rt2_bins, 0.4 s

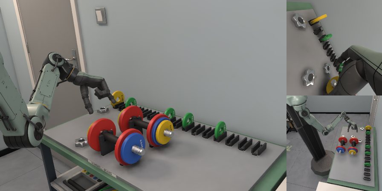R 369 445 133, 33 -40 -86, 82 58 5, 70, tips 19 -5 149, 20 117 150, 8 52 90, -13 48 79. Base. Camera 387 -696 554, 13 93 -33, 98 -17 -8

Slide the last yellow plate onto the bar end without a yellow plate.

0 150 199 129 170 161 133 99 128 128 128 128 128 128 128 128 128 128 128 128 128 128 128
